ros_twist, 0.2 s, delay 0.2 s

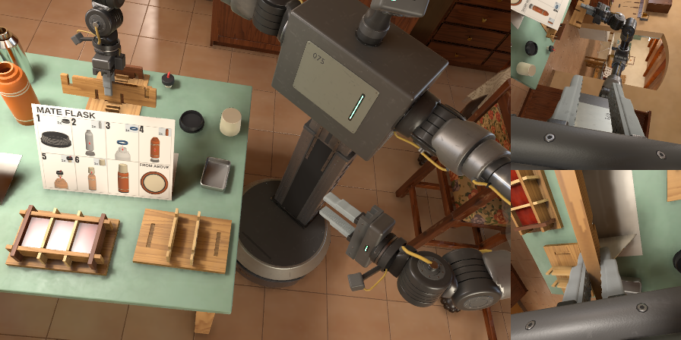R 456 -505 339, 26 19 -95, -74 -59 -32, 12. L 429 194 598, -9 -97 -24, -15 -23 96, 32. Camera 836 235 1286, -45 -24 -86, -67 73 14

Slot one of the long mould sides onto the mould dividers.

right_twist: {linear: {x: 0.089, y: 0.208, z: -0.061}, angular: {x: -0.06, y: 0.12, z: -0.01}}
right_gripper: {position: 0.000}
left_twist: {linear: {x: 0.000, y: 0.000, z: 0.000}, angular: {x: 0.00, y: 0.00, z: 0.00}}
left_gripper: {position: 0.032}
